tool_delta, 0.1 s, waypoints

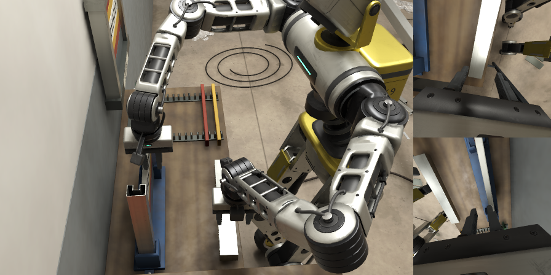R -137 836 722, -1 100 9, -100 0 -6, 23. L 68 933 622, 0 99 12, 100 0 3, 61. Base. Camera 1790, 0 72 70, 100 0 0

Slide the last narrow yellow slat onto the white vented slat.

R459415508500500500500 L501500500499500500500 B500500500
